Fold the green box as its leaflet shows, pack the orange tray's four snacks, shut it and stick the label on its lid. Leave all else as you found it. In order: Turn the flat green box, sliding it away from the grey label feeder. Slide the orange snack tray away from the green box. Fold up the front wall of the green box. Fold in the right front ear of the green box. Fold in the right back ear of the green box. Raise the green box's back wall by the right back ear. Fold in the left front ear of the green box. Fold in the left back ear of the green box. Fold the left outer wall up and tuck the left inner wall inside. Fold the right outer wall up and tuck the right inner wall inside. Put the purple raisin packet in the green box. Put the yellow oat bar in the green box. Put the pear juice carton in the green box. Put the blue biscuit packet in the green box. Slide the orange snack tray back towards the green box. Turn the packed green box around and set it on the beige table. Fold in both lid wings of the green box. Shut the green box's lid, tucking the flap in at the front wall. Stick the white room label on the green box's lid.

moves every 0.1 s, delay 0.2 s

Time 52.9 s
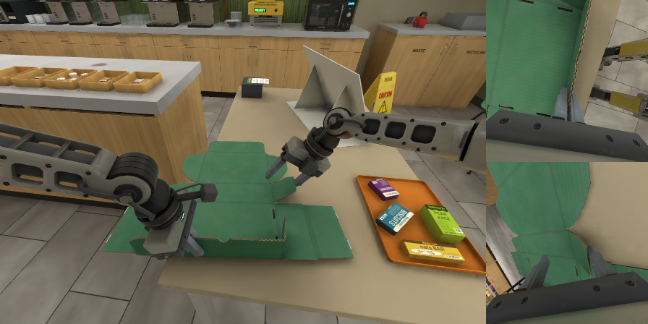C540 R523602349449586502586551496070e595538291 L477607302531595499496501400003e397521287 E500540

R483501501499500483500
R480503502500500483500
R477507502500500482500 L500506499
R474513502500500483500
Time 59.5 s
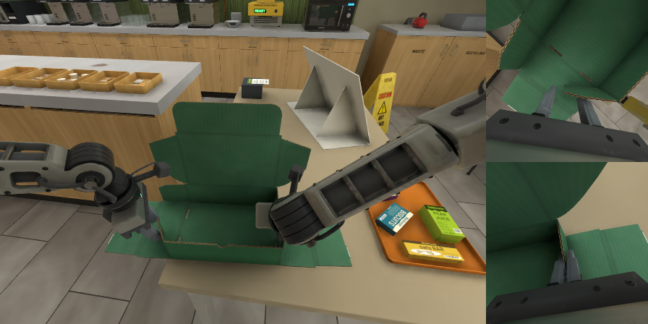C540 R521608326503580560600500495002e578523300 L451607317517598513542505409040e384526274 E500540

L520500503502483497500
L521501497501484496500e510500511
L521502492500484495500e508502509
L520502489500484494500e506503507
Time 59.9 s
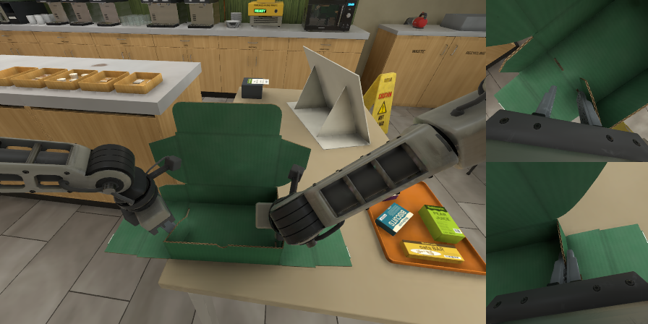C540 R521608326503580560600500495002e578523300 L459607319516597520563506423040e389526280 E500540

L516502489500484493500
L498502497500484491500
L477502506500485489461
L468500509500486487500
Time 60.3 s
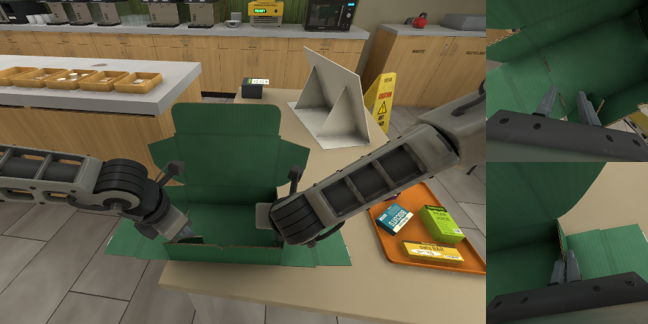C540 R520608326502580560600500496002e578523299 L466607314520595525580499440040e391528283 E500540

L470497506500487485500
L472495507500489485500
L473495511499490485500
L473497522497492484500
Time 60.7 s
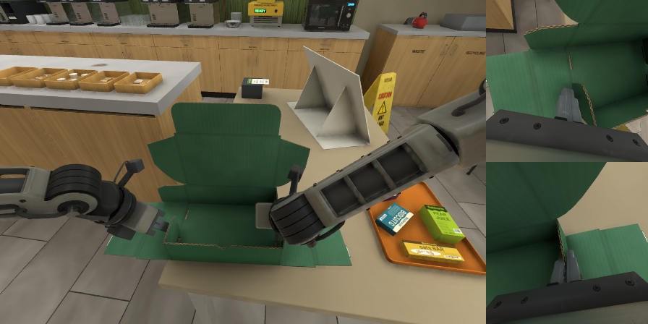C540 R520608326502580560600500496002e578523300 L453606317533589530589481458000e379531268 E500540

L472499534497495483500
L474500543498496484500
L481499547499498485500
L498499546500500488500
